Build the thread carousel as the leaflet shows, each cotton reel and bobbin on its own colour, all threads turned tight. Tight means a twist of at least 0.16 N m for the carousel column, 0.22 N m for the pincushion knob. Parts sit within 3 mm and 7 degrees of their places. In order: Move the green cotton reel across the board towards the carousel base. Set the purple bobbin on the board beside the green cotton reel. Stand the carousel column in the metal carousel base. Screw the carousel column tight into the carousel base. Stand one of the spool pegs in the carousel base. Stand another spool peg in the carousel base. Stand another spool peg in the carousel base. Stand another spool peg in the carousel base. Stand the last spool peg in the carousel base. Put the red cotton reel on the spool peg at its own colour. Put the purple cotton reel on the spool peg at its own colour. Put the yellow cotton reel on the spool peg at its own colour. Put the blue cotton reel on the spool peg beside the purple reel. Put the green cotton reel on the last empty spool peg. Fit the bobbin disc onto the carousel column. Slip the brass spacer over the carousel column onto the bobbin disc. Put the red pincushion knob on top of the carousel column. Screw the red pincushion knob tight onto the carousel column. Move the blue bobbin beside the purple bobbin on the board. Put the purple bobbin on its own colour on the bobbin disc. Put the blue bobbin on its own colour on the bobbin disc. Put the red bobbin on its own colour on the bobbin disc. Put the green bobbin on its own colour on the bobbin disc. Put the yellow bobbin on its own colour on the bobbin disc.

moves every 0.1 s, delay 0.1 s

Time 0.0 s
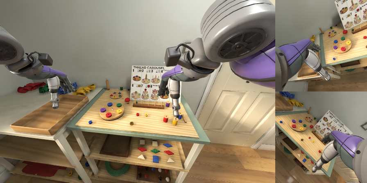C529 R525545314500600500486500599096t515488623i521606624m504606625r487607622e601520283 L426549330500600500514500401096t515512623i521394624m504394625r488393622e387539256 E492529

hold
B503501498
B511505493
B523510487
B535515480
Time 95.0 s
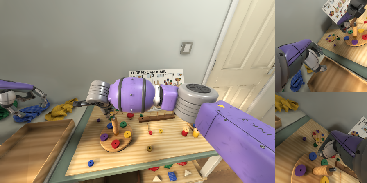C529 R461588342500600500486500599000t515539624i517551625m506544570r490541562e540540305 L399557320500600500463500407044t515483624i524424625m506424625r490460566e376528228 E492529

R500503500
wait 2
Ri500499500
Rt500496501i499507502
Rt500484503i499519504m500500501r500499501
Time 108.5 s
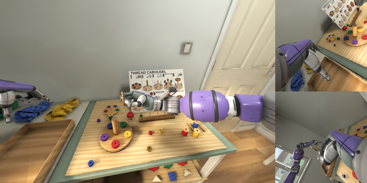C529 R484551323423484439438500578000t518537606i519553608m507545564r490542557e593538292 L399558320500600500463500407072t515512623i515395624m506456574r490460566e376528228 E492529

hold
hold
hold
hold
hold
hold
hold
Ri500495497
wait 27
R500500500499500502500 L503499500t500491502i500503501
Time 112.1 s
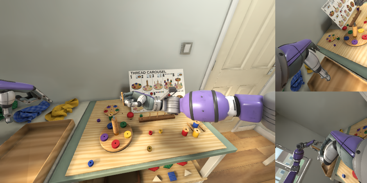C529 R484551323423484439438500578000t518537606i519553608m507545564r490542557e593538292 L399558320500600500463500407072t515512623i515395624m506456574r490460566e376528228 E492529

R501500500498500503500 L508498500t500486502i500508502
R501500500498500502500 L514496500t500485501i500512501
L520494501500499500500t500489500i500510500
L528491501t500490500i500506499
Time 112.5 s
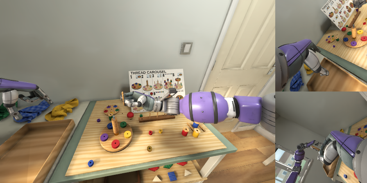C529 R485550323423480439438500578000t518537606i519553608m507545564r490542557e593539292 L404556320500600500464500407048t515496625i515408626m506456574r490460566e377527229 E492529

L534489502500499500500t500488500i500508500
L537487502t500488500i500511500
L537487502500499500500t500490500i500510500
L537487502t500491500i500510500
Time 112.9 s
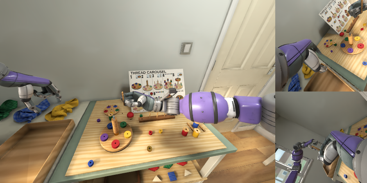C529 R485550323423480439438500578000t518537606i519553608m507545564r490542557e593539292 L419551321500600500465500406029t515482625i515420626m506456574r490460566e379524235 E492529

L537487502500499500500t500492500i500512500
L538487502t500491500i500513500
L538488502t500499499i500504499
L538487502500499500500t501493498i501507498m500500498r500500499
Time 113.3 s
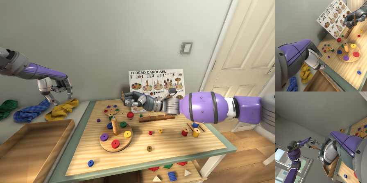C529 R485550323423480439438500578000t518537606i519553608m507545564r490542557e593539292 L435546322500600500466500406014t515473625i515432626m506457574r490460566e382520243 E492529

L537487502t500496500i500505500m500500501r500500501e514482519
L537487501t500498501i500503501m500500501
R500500500 L538487501500499499500t500499501i500502501r500500501
L538487502t500496499i500505499m500500499r500500499
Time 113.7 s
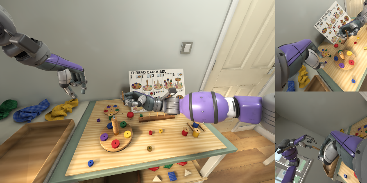C529 R485550323423480439438500578000t518537606i519553608m507545564r490542557e593539292 L451540322500600500468500405008t515470625i516436626m506457574r490460567e389512251 E492529

L538487502500499500500t500499500i500501500m500499500
L537488502m500500501
L537488502500499500500m500500501e523482518
L538488502r500500501e525484519
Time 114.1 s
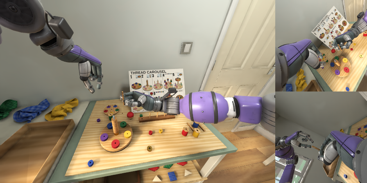C529 R485550323423480439438500578000t518537606i519553608m507545564r490542557e593539292 L467535323500600499469499405007t515469625i516438626m506456575r490460565e398506260 E492529

L538489502500499500500e526492522
L536492502e526495521
L534494502
L524501501501499500500
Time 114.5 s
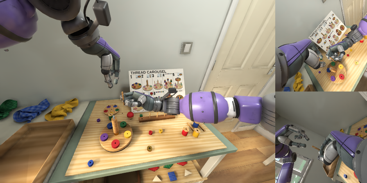C529 R485550323423480439438500578000t518537606i519553608m507545564r490542557e593539291 L482531324500600499470499405007t515469625i516438626m506456575r490460566e409502268 E492529

R500500500 L514509500
L506511500500499499500
L502507500
L500504500500500500500
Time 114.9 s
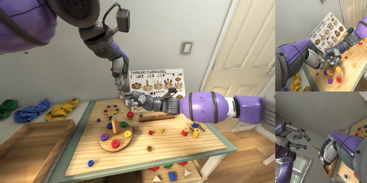C529 R485550323423480439438500578000t518537606i519553608m507545564r490542557e593539291 L486534324500600499471500404007t515469625i516438626m506456575r490460566e411502270 E492529

hold
L499500500
hold
hold
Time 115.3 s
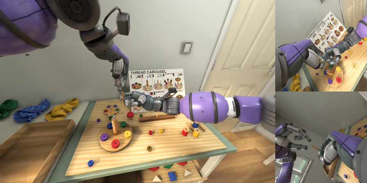C529 R485550323423480439438500578000t518537606i519553608m507545564r490542557e593539292 L486534324500600500471500404007t515469625i516438626m506456575r490460566e411502270 E492529

hold
L500505500
L500511500
L500516500
L500517500
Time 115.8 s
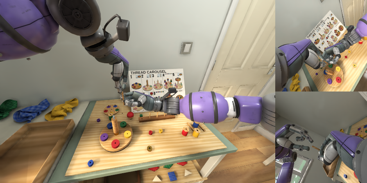C529 R485550323423480439438500578000t518537606i519553608m507545564r490542557e593539292 L486537324500600500471500404007t515469625i516438626m506456575r490460566e411503271 E492529

L500513500
L500507500501499500500
L500503500
L500501500500500500500
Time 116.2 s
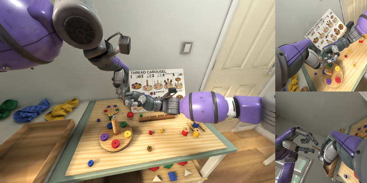C529 R485550323423480439438500578000t518537606i519553608m507545564r490542557e593539291 L486542324500600501472501404007t515469625i516438626m506456575r490460566e410506271 E492529

hold
hold
Lt500496500i500504500
Lt500494500i500506500
Lt500494500i501507500
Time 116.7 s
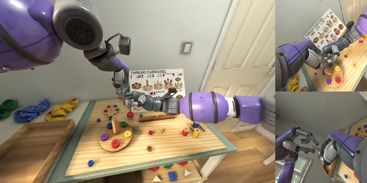C529 R485550323423480439438500578000t518537606i519553608m507545564r490542557e593539292 L486542324500600500471500404004t515467625i516440626m506456575r490460566e410506271 E492529

Lt500494500i501507500
Lt500495499i501506499
Lt500497499m500500499r500500499
Lm500500498r500500498
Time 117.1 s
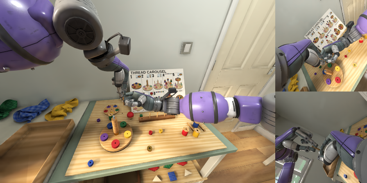C529 R485550323423480439438500578000t518537606i519553608m507545564r490542557e593539292 L486542324500600500471500404000t515463625i516445626m506456575r490460566e410506271 E492529

Lt500497499m500500497r500500497
Lm500500497
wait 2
Rt500502499i501498498
Rt500501500i500499500
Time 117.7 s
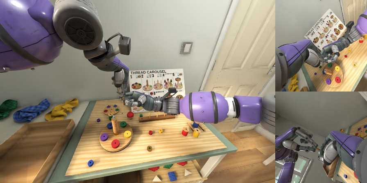C529 R485550323423480439438500578000t518537606i519553608m507545564r490542557e593539292 L486542324500600500471500404000t515463625i516445626m506456571r490460563e410506271 E492529

Rt500499500i500501500
Rt500498500i500502500
Rt500497500i500503500
Rt500495500i499506500m500500502r500499502
